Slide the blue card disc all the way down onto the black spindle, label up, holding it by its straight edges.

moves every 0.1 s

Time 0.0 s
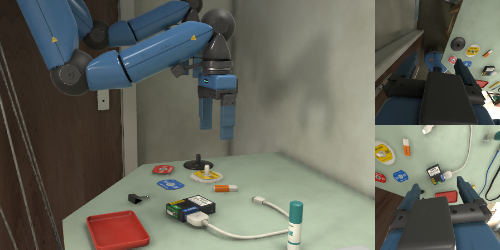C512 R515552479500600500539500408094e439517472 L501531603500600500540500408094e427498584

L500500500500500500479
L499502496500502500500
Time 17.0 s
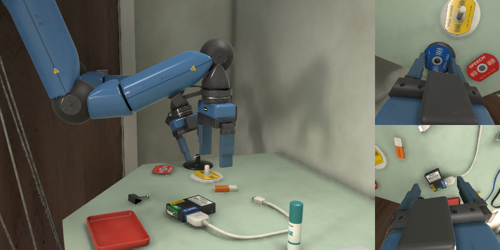C512 R515567479500600500539500408094e439533472 L507591568535591476414521454060e409527573

L499499500510500514500
L499499500510500515500
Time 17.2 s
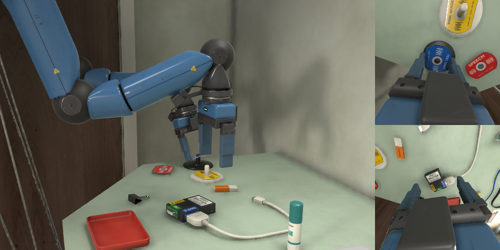C512 R515567479500600500539500408094e439533472 L507591568523596485411514456060e415524572

L500499500510500514500
L500499500509500513500
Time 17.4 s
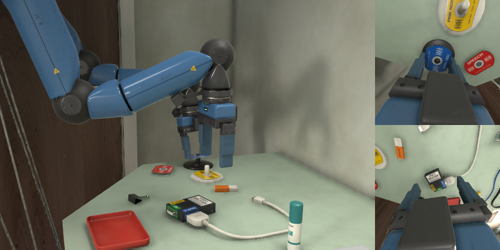C512 R515567479500600500539500408094e439533472 L507591568512599492410508457060e421520570

L499499500507500511500
L499499500505500507500
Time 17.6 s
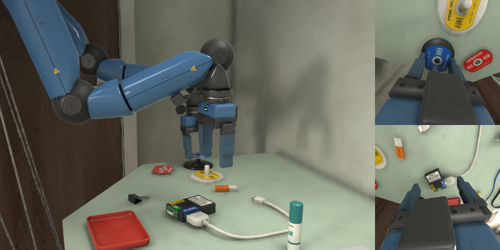C512 R515567479500600500539500408094e439533472 L507591568505600496410503457060e427515569

L499501500503500504500
L500503500
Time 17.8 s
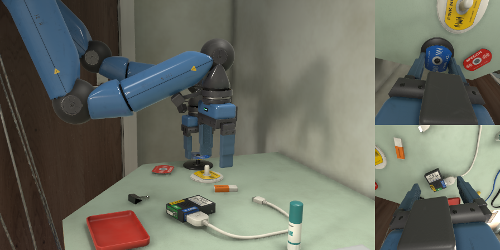C512 R515567479500600500539500408094e439533472 L507591568501600500410500457060e429513568

L500505500
L500508500
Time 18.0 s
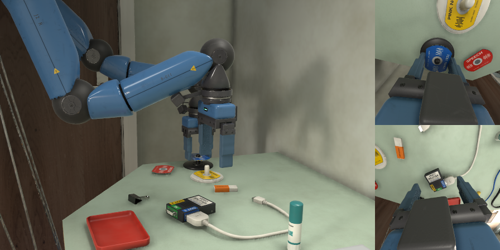C512 R515567479500600500539500408094e439533472 L507592568500600500410500457060e430513568

L500509500
L499508500
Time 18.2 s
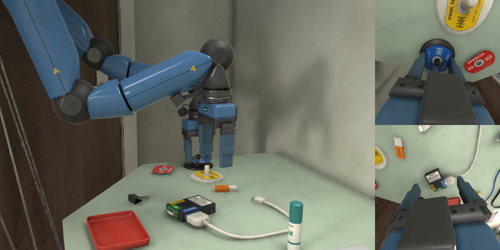C512 R515567479500600500539500408094e439533472 L507595568500600500410500457060e431512568

L500506500
L500504500
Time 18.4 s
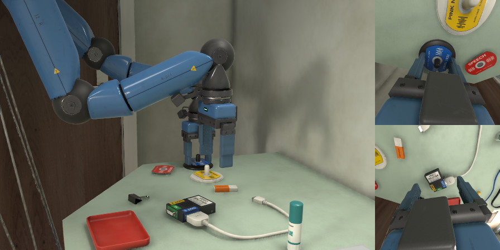C512 R515567479500600500539500408094e439533472 L507596568500600500410500457060e432511568

L500502500
hold
